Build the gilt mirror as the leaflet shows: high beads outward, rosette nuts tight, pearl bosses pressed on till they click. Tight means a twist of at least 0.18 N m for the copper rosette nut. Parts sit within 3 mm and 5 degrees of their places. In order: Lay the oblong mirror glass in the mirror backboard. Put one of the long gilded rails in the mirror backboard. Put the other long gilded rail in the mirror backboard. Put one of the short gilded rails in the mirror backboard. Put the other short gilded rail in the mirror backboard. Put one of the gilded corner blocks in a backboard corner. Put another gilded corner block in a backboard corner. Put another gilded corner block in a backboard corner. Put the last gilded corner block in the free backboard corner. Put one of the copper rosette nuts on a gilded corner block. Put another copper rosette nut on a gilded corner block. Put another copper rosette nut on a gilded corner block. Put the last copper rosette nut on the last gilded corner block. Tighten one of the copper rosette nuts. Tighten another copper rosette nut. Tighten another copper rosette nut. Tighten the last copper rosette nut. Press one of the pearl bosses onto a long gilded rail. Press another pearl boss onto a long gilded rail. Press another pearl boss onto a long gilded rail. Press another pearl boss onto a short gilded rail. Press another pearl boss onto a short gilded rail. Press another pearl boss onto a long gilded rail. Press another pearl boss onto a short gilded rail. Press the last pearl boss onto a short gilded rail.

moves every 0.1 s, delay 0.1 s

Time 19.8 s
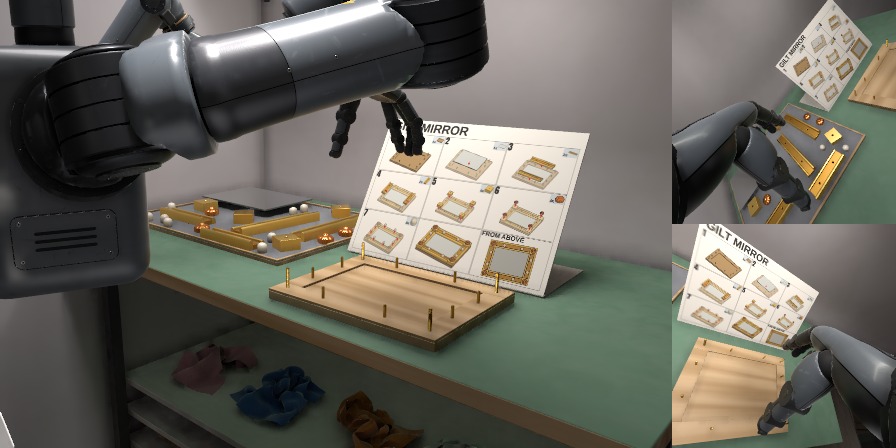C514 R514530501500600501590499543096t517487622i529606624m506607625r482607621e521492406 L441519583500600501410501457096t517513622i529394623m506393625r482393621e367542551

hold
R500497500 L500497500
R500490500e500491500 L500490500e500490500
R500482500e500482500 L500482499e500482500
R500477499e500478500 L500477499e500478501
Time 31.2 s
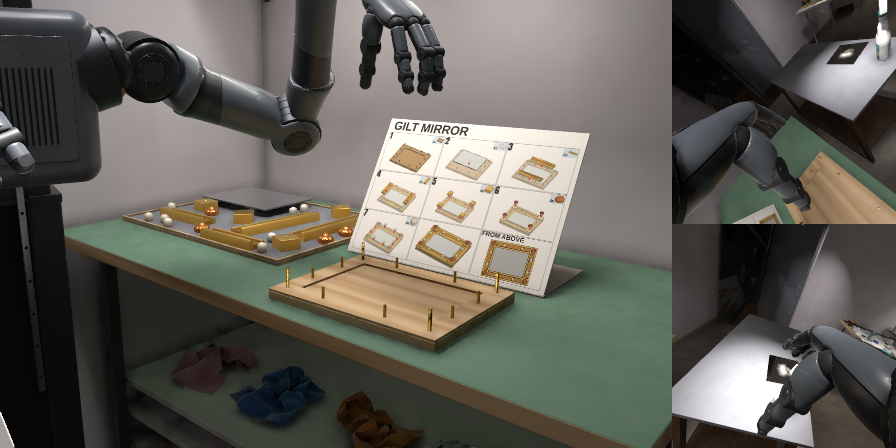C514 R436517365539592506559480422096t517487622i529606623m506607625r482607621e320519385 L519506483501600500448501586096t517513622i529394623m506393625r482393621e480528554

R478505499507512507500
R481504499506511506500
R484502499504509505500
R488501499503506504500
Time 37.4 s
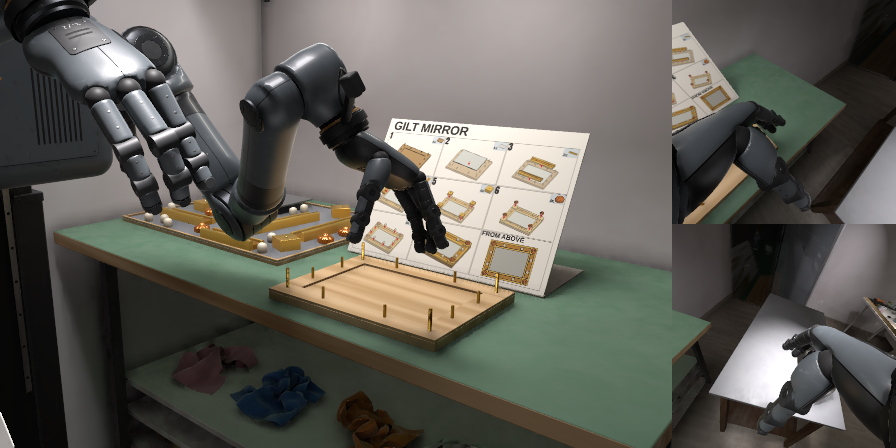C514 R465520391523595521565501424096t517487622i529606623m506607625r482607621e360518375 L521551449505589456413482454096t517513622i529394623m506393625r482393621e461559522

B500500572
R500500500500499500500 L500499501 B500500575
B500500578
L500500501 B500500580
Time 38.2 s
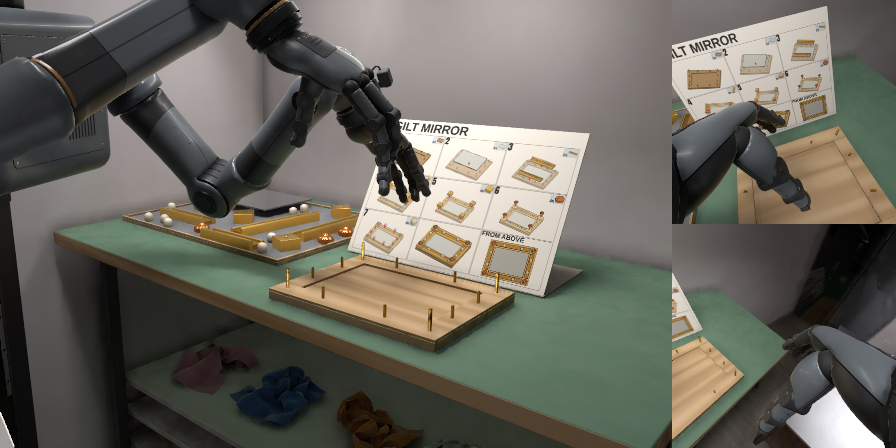C514 R505521447511595529593501463096t517487622i529606623m506607625r482607621e418518385 L528551525525589463443482419096t517513622i529394623m506393625r482393621e442559562

B500500585
B500500585
B500500585
R499499500 B500500584
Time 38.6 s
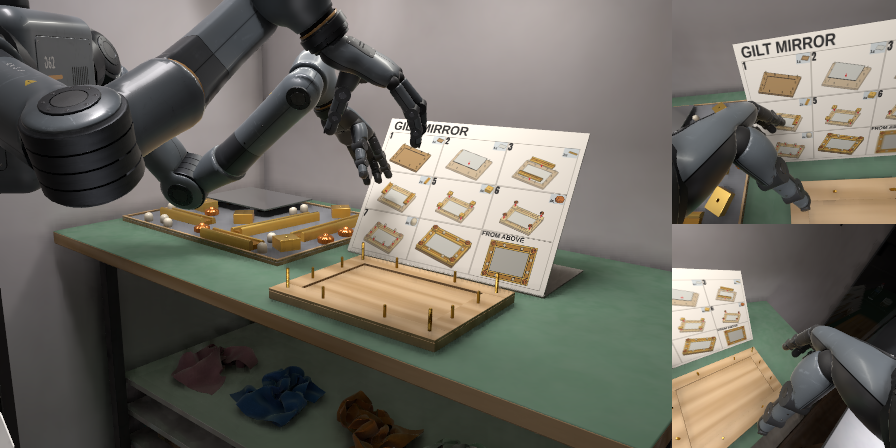C514 R514521484503595531599501488096t517487622i529606623m506607625r482607621e446518402 L516551565534589470466482408096t517513622i529394623m506393625r482393621e424559579

B500500582
B500500581
B500500579
B500500577
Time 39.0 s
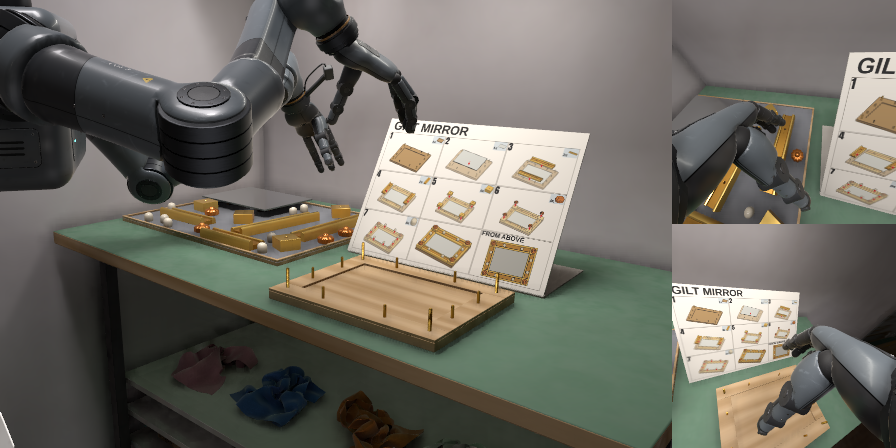C514 R513520522495595531599501514096t517487622i529606623m506607625r482607621e469518425 L496551601540589480490482402096t517513622i529394623m506393625r482393621e402559591

B500500574
B500500571
B500500567
B500500563
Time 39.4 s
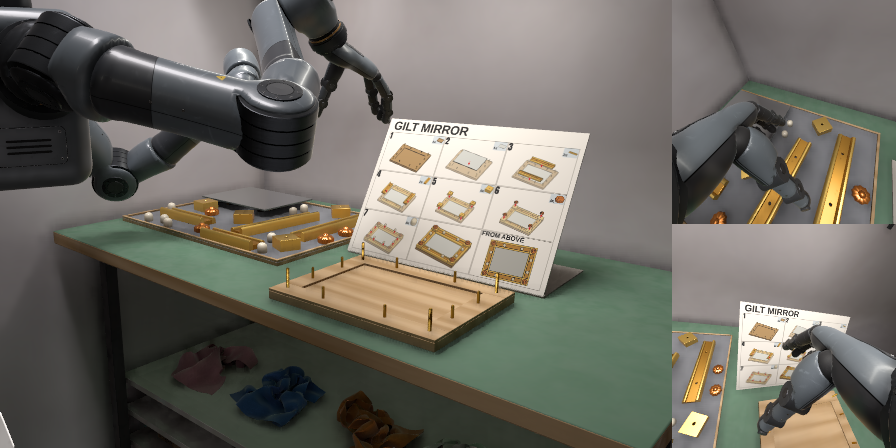C514 R505520554488595529593501536096t517487622i529606623m506607625r482607621e484518450 L469551627544589489513482402096t517513622i529394623m506393625r482393621e381559596

R500500499 B500500560
L501499499 B500500556
B500500551
B500500546
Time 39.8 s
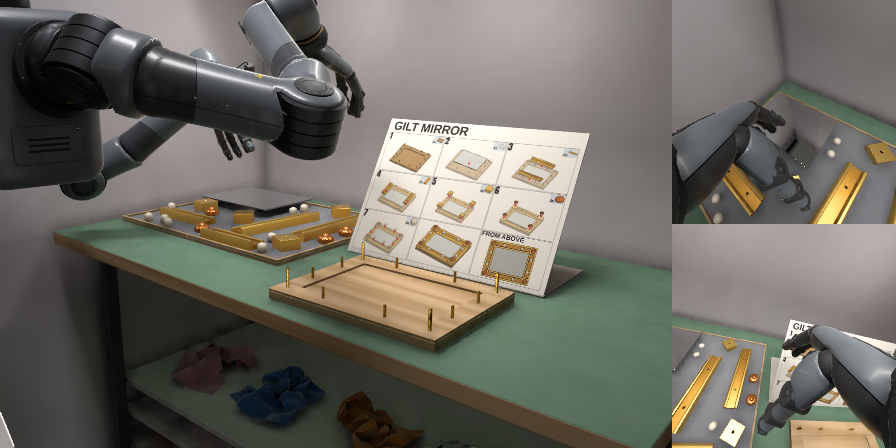C514 R492520579483595526585501553096t517487622i529606623m506607625r482607621e491518472 L444550644545589498531482407096t517513622i529394623m506393625r482393621e363559597

B500500542
B500500537
B500500531
R501500499 B500500526
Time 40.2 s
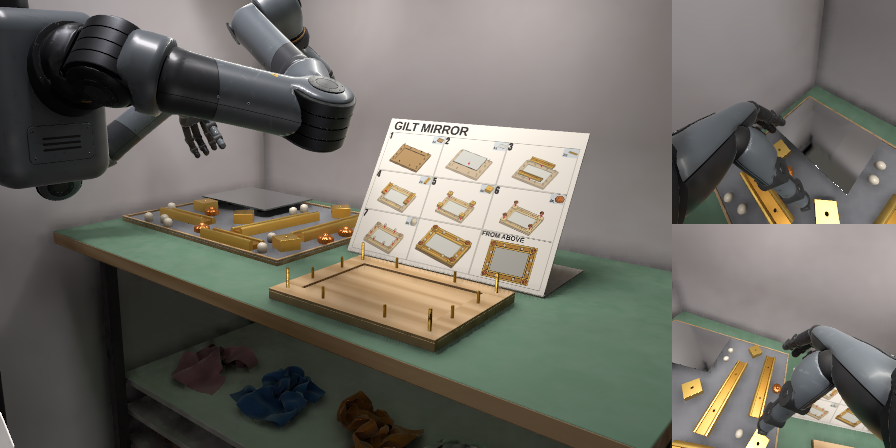C514 R481520595480595524577501564096t517487622i529606623m506607625r482607621e494518489 L425550653545589504543482412096t517513622i529394623m506393625r482393621e350559596

R501500499500501500500 L501500499 B500500521
B500500515
R500500499 B500500510
L501500500
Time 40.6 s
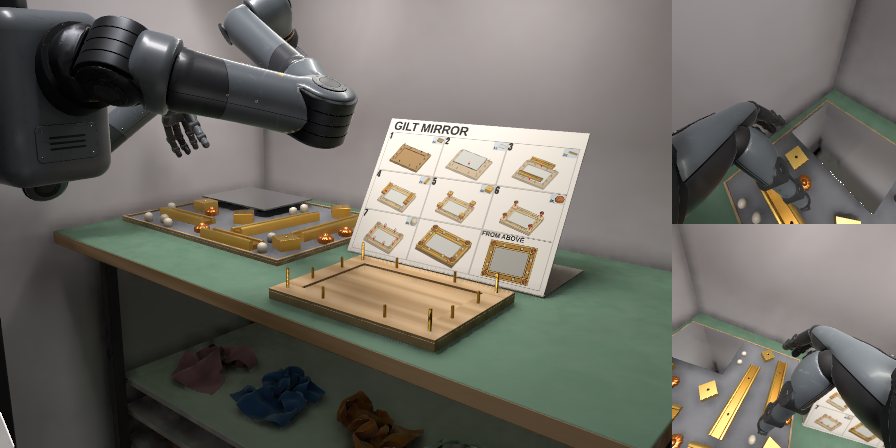C514 R475520602479595522573501568096t517487622i529606623m506607625r482607621e494518497 L415550656544589507549482415096t517513622i529394623m506393625r482393621e344559594

hold
hold
hold
R500499500
